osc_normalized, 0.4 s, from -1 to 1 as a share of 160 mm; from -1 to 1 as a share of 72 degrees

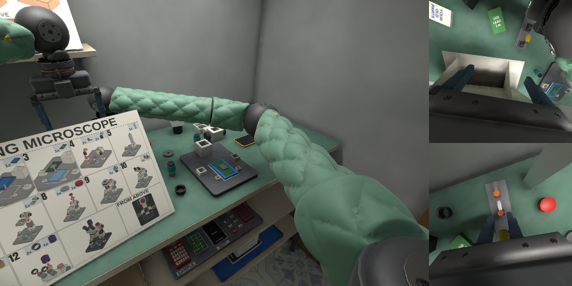R 919 -126 879, 35 -3 -94, -7 -100 0, 28. L 739 -36 1061, 0 0 -100, 0 -100 0, 110. Base. Camera 139 -52 1295, 70 -49 -52, -57 -82 1

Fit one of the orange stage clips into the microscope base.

[0.034, -0.009, -0.088, 0.004, 0.006, -0.007, 0.49, -0.002, 0.000, 0.002, 0.000, 0.000, 0.000, -1.00, 0.000, 0.000, 0.000]
